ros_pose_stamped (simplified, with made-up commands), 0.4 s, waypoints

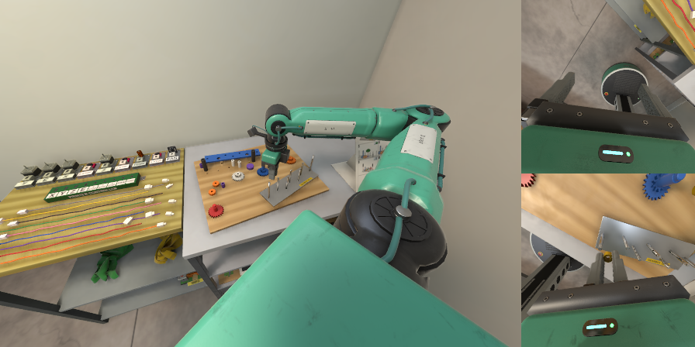R 392 -413 147, 0 1 -100, 34 -94 -1, 14. L 534 299 267, 0 0 -100, 0 -100 0, 110. Base. Head -46 44. Camera 111 -60 585, 50 -51 -70, -72 -70 0
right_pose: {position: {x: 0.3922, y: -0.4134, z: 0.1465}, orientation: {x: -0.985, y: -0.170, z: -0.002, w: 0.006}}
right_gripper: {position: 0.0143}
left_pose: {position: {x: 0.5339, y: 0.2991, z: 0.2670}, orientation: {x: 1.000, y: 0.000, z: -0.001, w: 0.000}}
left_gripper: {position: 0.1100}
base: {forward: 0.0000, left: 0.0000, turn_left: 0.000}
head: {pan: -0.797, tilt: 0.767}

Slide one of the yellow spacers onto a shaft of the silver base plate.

right_pose: {position: {x: 0.3808, y: -0.4832, z: 0.1408}, orientation: {x: -0.999, y: 0.044, z: -0.003, w: 0.003}}
right_gripper: {position: 0.0000}
left_pose: {position: {x: 0.5340, y: 0.2989, z: 0.2670}, orientation: {x: 1.000, y: 0.000, z: -0.001, w: 0.000}}
base: {forward: -0.0001, left: 0.0000, turn_left: 0.000}
